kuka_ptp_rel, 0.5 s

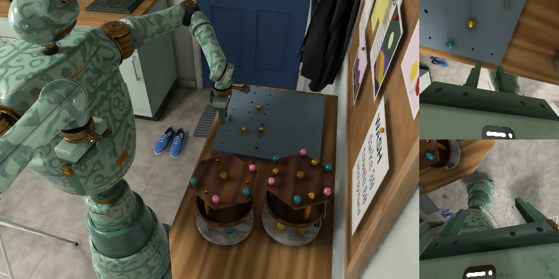R joints 118 54 -81 134 -102 124 -139, 273 -200 419, 0 0 -100, 0 -100 0, 110. L joints 86 73 -105 118 102 -85 82, 355 354 144, 0 0 -100, 18 -98 0, 34. Torso joints 469. Base. Camera 744 -541 1016, -32 63 -71, 91 41 -5

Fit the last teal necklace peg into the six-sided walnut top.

R: PTP_REL {A1 -0.57, A2 0.09, A3 -0.27, A4 0.31, A5 -0.33, A6 -0.52, A7 0.31}
L: PTP_REL {A1 -8.31, A2 6.59, A3 -2.10, A4 -13.16, A5 -4.49, A6 15.62, A7 -18.22}
SET_torso({t1 3.7})
